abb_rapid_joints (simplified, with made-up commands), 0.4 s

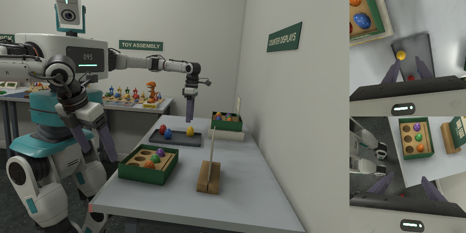R joints 85 75 -87 118 105 -70 -44, 397 -238 921, 5 42 -91, 99 -12 0, 100. L joints 84 71 -85 98 88 -89 36, 445 406 890, 0 -1 -100, 15 -99 1, 54. Torso joints 342. Base. Camera 847 -767 1200, -37 90 -24, 92 39 5
T_ROB_R: MoveAbsJ [85.5,75.0,-87.0,117.6,105.2,-70.5,-43.6], v10, fine, tool0;
T_ROB_R: g_MoveTo 99.8;
T_ROB_L: MoveAbsJ [83.6,71.0,-85.2,98.3,88.2,-88.8,35.7], v10, fine, tool0;
T_ROB_L: g_MoveTo 54.0;
Set_torso [341.6];
Set_base [0.0,0.0,0.0];

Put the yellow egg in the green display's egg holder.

T_ROB_L: MoveAbsJ [81.1,72.8,-85.6,95.0,87.1,-86.2,31.2], v100, fine, tool0;
